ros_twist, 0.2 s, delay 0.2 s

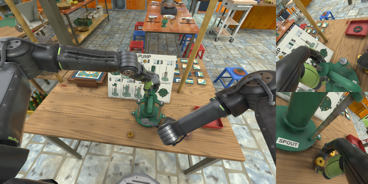R 395 -97 17, 0 -1 -100, 94 -34 0, 19, tips 16 29 124, 24 63 125, 7 63 125, -10 41 57, -21 41 52. L 488 -1 214, -6 -8 -100, -80 60 0, 31, tips 15 -23 124, 24 -68 125, 6 -69 126, -10 -43 56, -22 -42 51. Base. Camera 103 11 631, 67 9 -74, 14 -99 0

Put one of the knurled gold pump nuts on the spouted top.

right_twist: {linear: {x: 0.041, y: -0.004, z: 0.109}, angular: {x: 0.00, y: 0.00, z: 0.00}}
right_gripper: {position: 0.004}
right_thumb: {thumb_x: 0.000, thumb_y: 0.000, thumb_z: 0.000}
right_index: {index_x: 0.000, index_y: 0.000, index_z: 0.000}
right_middle: {middle_x: 0.000, middle_y: 0.000, middle_z: 0.000}
right_ring: {ring_x: 0.002, ring_y: 0.007, ring_z: -0.006}
right_little: {little_x: 0.000, little_y: 0.000, little_z: 0.000}
left_twist: {linear: {x: -0.004, y: 0.003, z: 0.004}, angular: {x: 0.00, y: 0.00, z: 0.00}}
left_gripper: {position: 0.034}
left_thumb: {thumb_x: -0.005, thumb_y: 0.097, thumb_z: 0.021}
left_index: {index_x: 0.006, index_y: -0.055, index_z: 0.010}
left_middle: {middle_x: 0.001, middle_y: -0.050, middle_z: 0.010}
left_ring: {ring_x: 0.000, ring_y: 0.000, ring_z: 0.000}
left_little: {little_x: 0.000, little_y: 0.000, little_z: 0.000}
cmd_vel: {linear: {x: 0.000, y: 0.000}, angular: {z: 0.00}}
